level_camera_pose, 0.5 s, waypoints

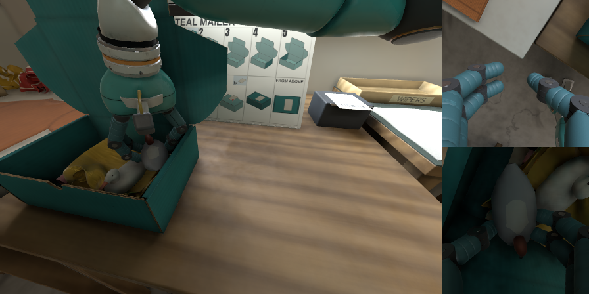R -128 180 229, -17 97 17, -90 -9 -43, 36, tips 0 -27 145, 12 29 147, -12 24 146. L -420 104 57, -11 98 14, 95 6 31, 26, tips 0 22 146, 12 -21 147, -12 -21 147. Base. Head -12 38. Camera 239, 0 61 79, 100 0 0
R468545307483597517410491457036t500500500i500500500m500500500 L395526264489598514595506531026t500500500i500500500m500500500 B500500500 E500500

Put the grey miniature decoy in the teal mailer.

R468546307483597516410491457022t500522493i500481495m500485495
